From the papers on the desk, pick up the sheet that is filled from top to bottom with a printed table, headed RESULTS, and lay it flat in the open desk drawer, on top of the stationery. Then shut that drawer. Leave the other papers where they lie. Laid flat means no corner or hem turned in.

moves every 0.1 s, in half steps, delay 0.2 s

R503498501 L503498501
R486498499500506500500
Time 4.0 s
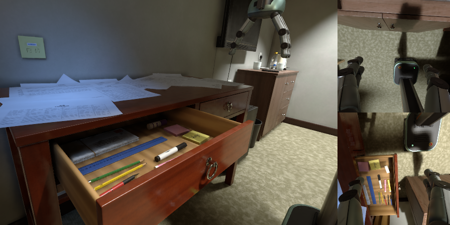C518 R562495389500600500571500429126t500425646i512574647m488574647e574401459 L618495228500600500429500571126t500575645i512426647m488426647e674446284

R460498498499516503500
R428500495500530504500
R402502493499540507500
R388500497499548507500
R382498502500550509500
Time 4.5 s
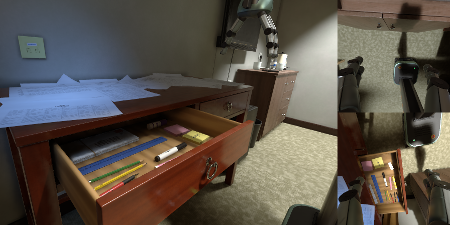C518 R548496388498600500557501418126t500425646i512574647m488574647e573406457 L618495228500600500429500571126t500575645i512426647m488426647e674446284

R388496517500552509500
R393494535499554510500
R398492551499554510500
R403490560499554510500
R405488563500554509500
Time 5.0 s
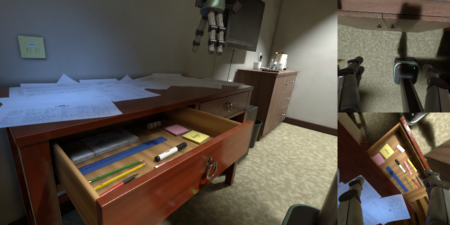C518 R519495394492600502512503401126t500425646i512574647m488574647e570409452 L618495228500600500429500571126t500575645i512426647m488426647e674446284

R406488565500556509500
R407488564500556509500
R406488565501554511500
R404488566501554511500
R406488565499556510500
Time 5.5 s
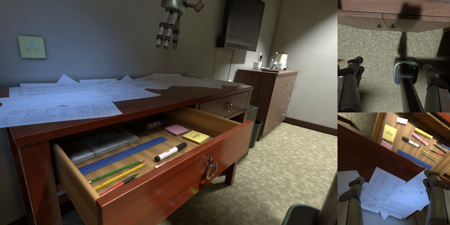C518 R491493413487599508459502409126t500425646i512574647m488574647e565410447 L618495228500600500429500571126t500575645i512426647m488426647e674446284

R413488561499552510500
R423490555500546509500
R440492541501534506500
R457494529503526505500
R476494518502516503500
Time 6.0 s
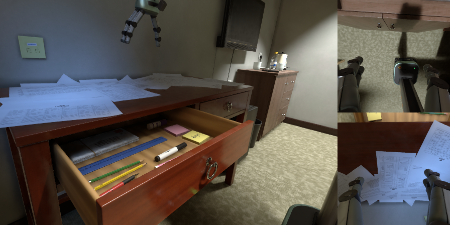C518 R471491427486598513427498432126t500425646i512574647m488574647e558417432 L618495228500600500429500571126t500575645i512426647m488426647e674447284

hold
hold
hold
hold
hold
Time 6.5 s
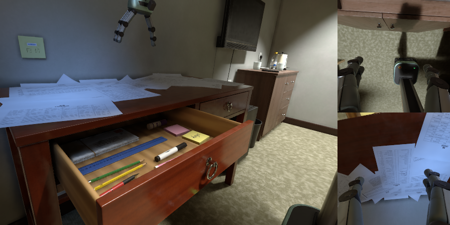C518 R469491429485598514423498436126t500425646i512574647m488574647e555417428 L618495228500600500429500571126t500575645i512426647m488426647e674447284

R506494499
hold
hold
hold
hold
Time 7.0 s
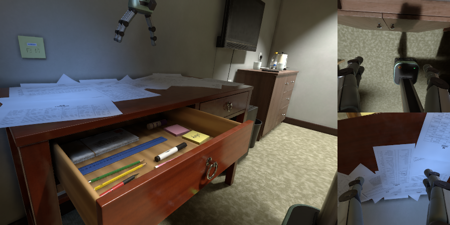C518 R469490429485598514424498436126t500425646i512574647m488574647e556417428 L618495228500600500429500571126t500575645i512426647m488426647e674447284

R503502501 L503504501
R504512500e498516497 L502516499e499514498
R504524500e499532498 L503528501e499530498
R504538500e499544498 L504538500e499542498
R502544499e498546492 L502546499e499542498
R503552501e499548489 L502554499e499542498
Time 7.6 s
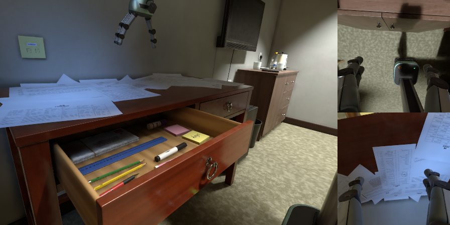C518 R469495429485598514424498436126t500425646i512574647m488574647e556422428 L618500228500600500429500571126t500575645i512426647m488426647e674452284

R503548501e498546492 L503548501e499542498
R504542500e500544496 L503542501e500542500
R504538500e499544498 L503542501e499542498
R503538501e498544497 L503540501e499542498
R503540501e498546497 L503542501e499544498
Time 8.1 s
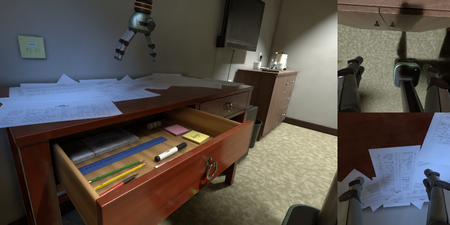C518 R469509429485598514424498436126t500425646i512574647m488574647e556434427 L618514228500600500429500571126t500575645i512426647m488426647e674463284

R504542500e498548497 L503544501e499546498
R504540500e499546498 L503542501e499544498
R503540501e499544498 L503540501e499542498
R503542501e500546496 L503542501e499542498
R503540501e498544497 L502542499e499542498
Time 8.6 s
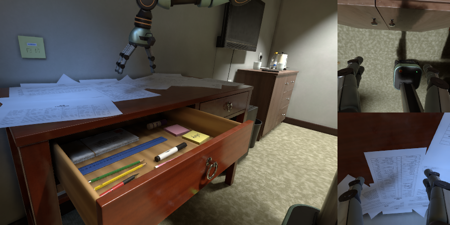C518 R469520429485598514424498436126t500425646i512574647m488574647e556445428 L618525228500600500429500571126t500575645i512426647m488426647e674475284

R504542500e498546497 L502544499e499544498
R503538501e499544498 L502542499e499542498
R503538501e499544498 L503540501e499544498
R503528501e499540503 L503530501e499542498
R504518500e499530503 L503520501e499532498
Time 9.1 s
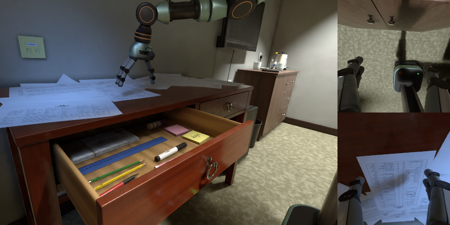C518 R469530429485598514424498436126t500425646i512574647m488574647e555457428 L618535228500600500429500571126t500575645i512426647m488426647e674486284

hold
hold
hold
hold
hold
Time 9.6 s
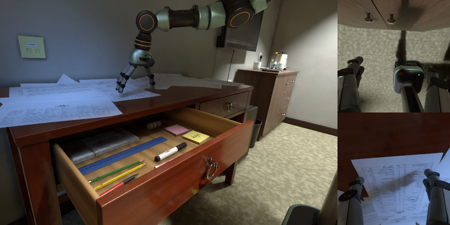C518 R469534429485598514424498436126t500425646i512574647m488574647e556460429 L618539228500600500429500571126t500575645i512426647m488426647e674490284

R503502498
R507504496500498500500
R509506495
R509508495501496502500
R508508498
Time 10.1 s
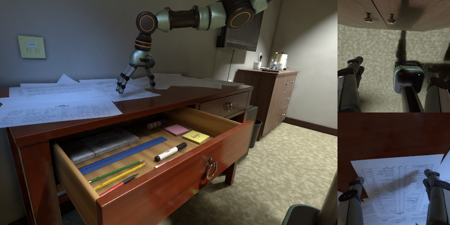C518 R470535428485598514424498435126t500425646i512574647m488574647e556461429 L618539228500600500429500571126t500575645i512426647m488426647e674490284

R506510499500498500500
R503508498
R503510498
R503508501
R503508501
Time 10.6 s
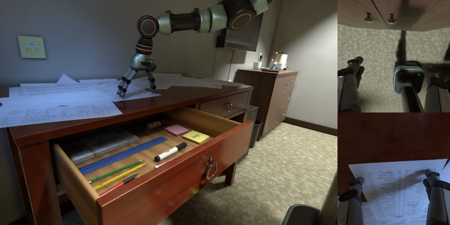C518 R470538428485598514425498434126t500425646i512574647m488574647e556462428 L618539228500600500429500571126t500575645i512426647m488426647e674490284

R503508501
R503496501
hold
hold
hold
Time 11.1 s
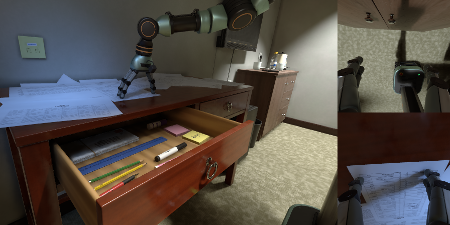C518 R470539428485598514425498434126t500425645i512574647m488574647e556462427 L618539228500600500429500571126t500575645i512426647m488426647e674490284

hold
hold
R508500498
R518500495
R542500485
R570500477
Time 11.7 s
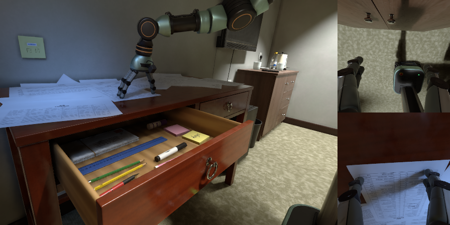C518 R471539427485598514425498434126t500425645i512574647m488574647e557463429 L618539228500600500429500571126t500575645i512426647m488426647e674490284

R590500468
R601500464
R602500461
R598498463
R569486475496500498500
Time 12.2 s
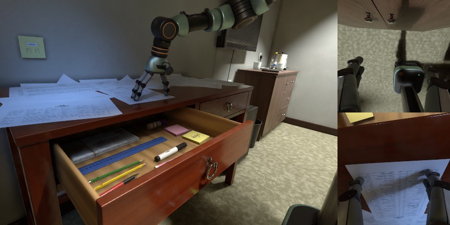C518 R489539420484598515425498434126t500425645i512574647m488574647e566455448 L618539228500600500429500571126t500575645i512426647m488426647e674490284

R532470491494500494500
R481468520492500491500
R445476549489500488500
R430488563486500487500
R434496562489500488500
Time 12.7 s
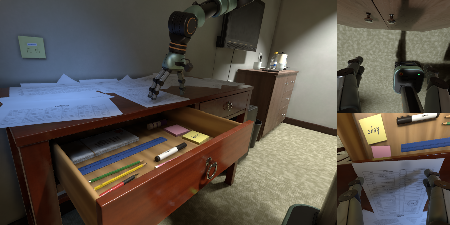C518 R495534420490599510425499434126t500425645i512574647m488574647e563442451 L618539228500600500429500571126t500575645i512426647m488426647e674490284

R444502555491500489500
R452506545493500492500
R458508540494500494500
R472508527497500495500
hold
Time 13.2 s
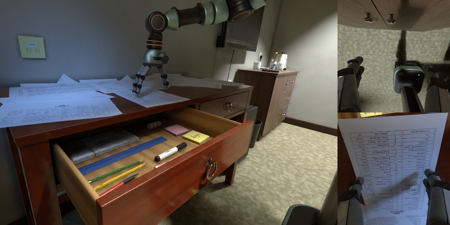C518 R481535434499600500425499434126t500425645i512574647m488574647e558456437 L618539228500600500429500571126t500575645i512426647m488426647e674490284

hold
hold
hold
hold
R503510501
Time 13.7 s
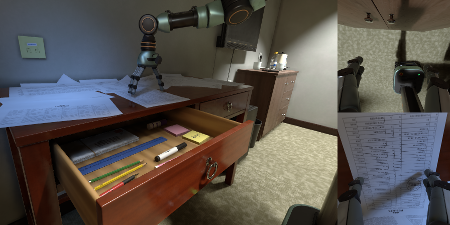C518 R479536435500600500425500434126t500425645i512574647m488574647e556457433 L618539228500600500429500571126t500575645i512426647m488426647e674490284

R504522500
R506518499
R503504498
hold
hold
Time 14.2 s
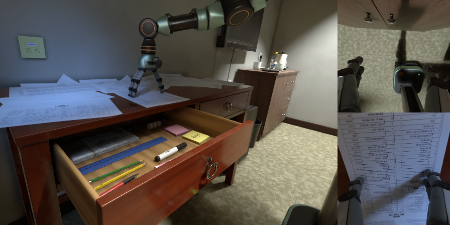C518 R479539435500600500425500434126t500425645i512574647m488574647e556458431 L618539228500600500429500571126t500575645i512426647m488426647e674490284

Rt500504500i500496500m500496500
Rt500512500i500488500m500488500
Rt500512500i500488500m500488500
Rt500511500i500488500m500488500
Rt500509500i500488500m500488500
